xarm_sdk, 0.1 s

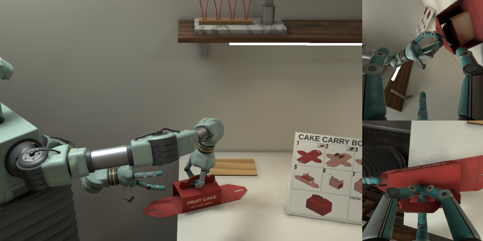R 583 -348 85, -9 17 -98, 41 -89 -19, 5, tips 0 -13 145, 2 0 143, -15 7 144. L 474 -263 146, 79 -61 9, 10 -3 -99, 142, tips 0 82 146, 71 -41 146, -72 -41 146. Base. Camera -426 -1299 1102, 61 63 -48, 71 -70 0
right.set_servo_cartesian([583.1, -348.2, 84.7, -168.9, 0.5, 24.6])
right.set_gripper_position(29)
right.move_thumb(0.0, -12.7, 144.8)
right.move_index(1.8, 0.4, 142.8)
right.move_middle(-14.9, 7.5, 143.6)
left.set_servo_cartesian([473.6, -262.5, 145.9, -84.6, 2.2, -127.5])
left.set_gripper_position(850)
left.move_thumb(0.0, 82.1, 146.4)
left.move_index(71.0, -41.2, 146.3)
left.move_middle(-71.5, -41.2, 146.4)
base.move(0.0, 0.0, 0.0)

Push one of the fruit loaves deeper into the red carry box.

right.set_servo_cartesian([588.3, -356.8, 82.9, -168.9, 0.5, 21.6])
right.set_gripper_position(53)
right.move_thumb(0.0, -12.7, 144.7)
right.move_index(3.7, 3.4, 144.8)
right.move_middle(-16.7, 10.0, 144.7)
left.set_servo_cartesian([484.2, -265.0, 145.3, -84.7, 2.5, -130.0])
left.set_gripper_position(849)
left.move_thumb(0.0, 82.4, 146.1)
left.move_index(71.2, -41.4, 146.2)
left.move_middle(-70.5, -40.9, 146.0)
base.move(0.0, -0.1, 0.0)
